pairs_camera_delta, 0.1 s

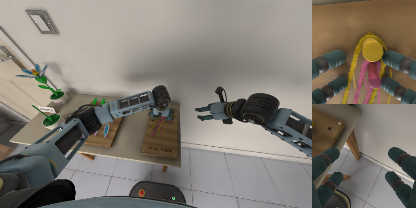R 238 34 508, -22 9 97, 94 -26 23, 60, tips 19 -38 131, 19 38 131, -19 38 131, -19 -37 131. L 33 76 629, 5 49 87, 97 17 -16, 38, tips 19 27 111, 19 -27 112, -19 -28 112, -19 28 112. Base. Head 7 48. Camera 523, 0 -66 -75

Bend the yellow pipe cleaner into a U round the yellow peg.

R: position x=+0 y=+0 z=+1 rotation rx=+0.0 ry=+0.0 rz=+0.0 grip=+1 thumb thumb_x=+0 thumb_y=+0 thumb_z=+0 index index_x=+0 index_y=+0 index_z=+0 middle middle_x=+0 middle_y=+0 middle_z=+0 ring ring_x=+0 ring_y=+0 ring_z=+0 | L: position x=-5 y=+5 z=+3 rotation rx=+0.0 ry=+0.4 rz=+1.2 grip=-1 thumb thumb_x=+0 thumb_y=+1 thumb_z=+0 index index_x=+0 index_y=+0 index_z=+0 middle middle_x=+0 middle_y=-2 middle_z=+1 ring ring_x=+0 ring_y=+3 ring_z=+2 | base forward=+0 left=+0 turn_left=+0.0 | head pan=-0.1 tilt=+0.0
